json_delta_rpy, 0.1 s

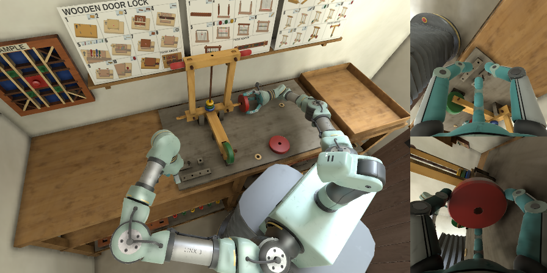R 589 -385 884, 42 90 -9, -17 -1 -98, 104, tips 0 -61 147, 52 29 146, -51 29 147. L 470 228 990, 0 0 -100, 71 71 0, 28, tips 0 22 146, 19 -11 146, -19 -11 146. Base. Camera 136 379 1780, 40 -39 -83, -68 -73 2

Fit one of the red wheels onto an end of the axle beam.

{"right": {"position": {"x": 1.6, "y": 1.8, "z": -0.4}, "grip": 0.62}}
